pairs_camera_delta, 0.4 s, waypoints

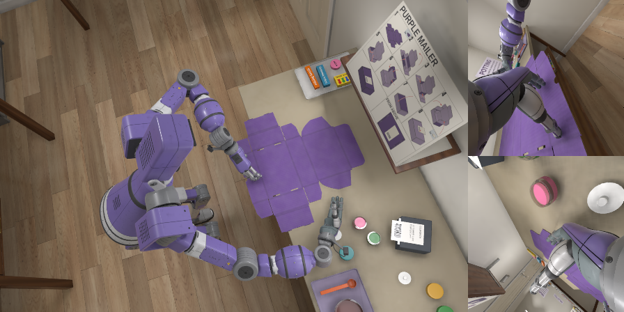R 403 179 1480, 8 -100 -5, 44 -1 90, 96, tips 15 -12 123, 21 106 124, 4 106 126, -13 107 122. L 70 50 1672, 52 17 84, -36 -85 39, 96, tips 15 12 123, 21 -105 124, 4 -106 125, -13 -107 122. Base. Camera 1599, -15 -34 -93

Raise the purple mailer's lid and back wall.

R: position x=+0 y=+0 z=+0 thumb thumb_x=+0 thumb_y=+0 thumb_z=+0 index index_x=+0 index_y=+0 index_z=+0 middle middle_x=+0 middle_y=-1 middle_z=+0 ring ring_x=+0 ring_y=+0 ring_z=+0 | L: position x=+4 y=+6 z=+19 rotation rx=+0.1 ry=+0.2 rz=-0.1 thumb thumb_x=+0 thumb_y=+0 thumb_z=+0 index index_x=+0 index_y=+0 index_z=+0 middle middle_x=+0 middle_y=+1 middle_z=+0 | base forward=+0 left=+0 turn_left=+0.0
